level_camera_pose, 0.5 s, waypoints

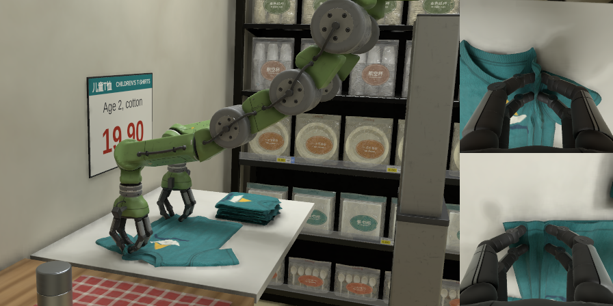R -158 527 1645, 0 100 1, 95 0 -32, 30, tips 18 -23 146, 18 23 147, -18 22 147, -18 -23 147. L -252 530 1359, 0 100 0, -95 0 31, 1, tips 18 11 143, 18 -6 142, -18 -9 143, -18 8 143. Base. Camera 544, 1 19 98, 100 -3 0
R460632661500600501595500468030t500500500i500500500m500500500r500500500 L437632590500600500405500531001t500500500i500500500m500500500r500500500 B500500500

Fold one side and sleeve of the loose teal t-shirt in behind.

R460632661500600501595500468000t500522492i500470488m500470487r500530488 L437633590500600500405500531024t500510503i500485505m500488504r500512504
